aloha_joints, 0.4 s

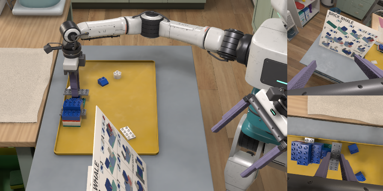R joints -50 86 59 56 -97 95 24, 275 -752 61, 0 0 -100, -88 -47 0, 31. L joints 108 21 -75 86 96 -73 43, 541 -52 322, 38 -53 -76, -51 -81 30, 128. Torso joints 341. Base. Camera 1401 171 1185, -68 -38 -62, -49 87 1
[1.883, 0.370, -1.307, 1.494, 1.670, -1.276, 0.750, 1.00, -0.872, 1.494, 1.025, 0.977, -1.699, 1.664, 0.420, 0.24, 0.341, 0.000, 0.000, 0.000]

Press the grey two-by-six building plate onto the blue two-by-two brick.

[1.884, 0.369, -1.307, 1.493, 1.670, -1.276, 0.750, 1.00, -0.873, 1.495, 1.020, 0.976, -1.696, 1.660, 0.421, 0.36, 0.341, 0.000, 0.000, 0.000]
